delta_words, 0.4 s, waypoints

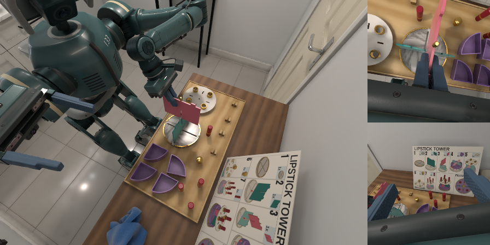R -200 271 135, 95 29 -15, -12 -10 -99, 110. L -32 484 365, 42 88 -21, -45 0 -89, 4. Base. Camera 701, 0 86 50, 100 0 0

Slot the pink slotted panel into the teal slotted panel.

R right 0 L down 10 tipaway 0 close 4 B500500500
